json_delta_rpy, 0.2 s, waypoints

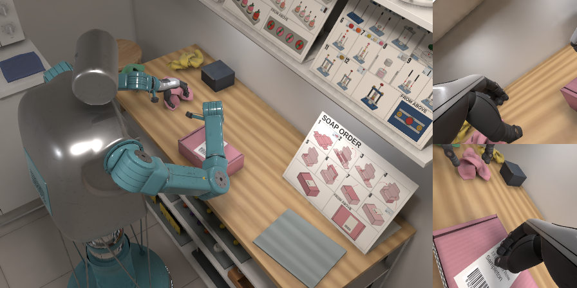R 495 5 885, -22 -5 -97, 83 51 -21, 2, tips 14 36 125, 21 54 124, 4 53 124. L 491 227 935, 32 -11 -94, -94 -10 -31, 56, tips 15 -11 124, 22 -82 125, 4 -83 125. Base. Camera -255 -1020 2170, 42 56 -72, 81 -58 2

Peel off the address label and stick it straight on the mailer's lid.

{"right": {"position": {"x": 11.8, "y": -4.3, "z": 22.0}, "rotation": {"roll": 0.0, "pitch": 0.0, "yaw": -0.1}, "grip": 0.18, "thumb": {"thumb_x": 1.0, "thumb_y": -3.0, "thumb_z": -1.0}, "index": {"index_x": 0.0, "index_y": 12.0, "index_z": 2.0}, "middle": {"middle_x": -1.0, "middle_y": 15.0, "middle_z": 4.0}}, "left": {"position": {"x": 0.4, "y": 0.2, "z": -1.4}, "rotation": {"roll": 0.1, "pitch": 0.0, "yaw": 0.1}, "grip": 0.59, "thumb": {"thumb_x": 0.2, "thumb_y": 0.6, "thumb_z": 0.0}, "index": {"index_x": 0.0, "index_y": -0.4, "index_z": 0.0}, "middle": {"middle_x": 0.1, "middle_y": 0.0, "middle_z": 0.0}}, "base": {"forward": 0.1, "left": -0.1, "turn_left": 0.0}}
